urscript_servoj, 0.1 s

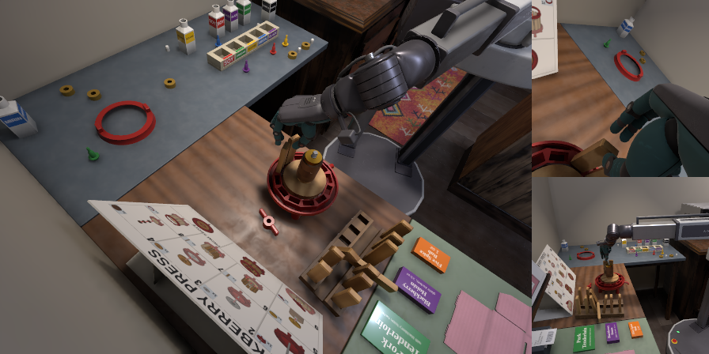R joints 32 87 197 -35 -70 66, 631 -474 189, -2 -2 -100, -3 -100 2, 23, tips 15 29 122, 24 69 123, 7 67 123, -8 29 73, -17 29 63. Torso joints 718. Base. Camera 1023 -443 641, -53 -9 -85, -33 94 10
servoj([0.5574, 1.5252, 0.197, -0.6159, -1.2267, 1.1572])
rq_move(191)
set_thumb([0.015, 0.029, 0.122])
set_index([0.024, 0.069, 0.123])
set_middle([0.007, 0.067, 0.123])
set_ring([-0.008, 0.029, 0.073])
set_little([-0.017, 0.029, 0.063])
set_torso([0.718])
set_base([0.000, 0.000, 0.0000])

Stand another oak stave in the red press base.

servoj([0.5362, 1.5510, 0.191, -0.5804, -1.1880, 1.0491])
rq_move(174)
set_thumb([0.015, 0.026, 0.122])
set_index([0.024, 0.071, 0.123])
set_middle([0.007, 0.069, 0.123])
set_ring([-0.008, 0.030, 0.076])
set_little([-0.018, 0.032, 0.069])
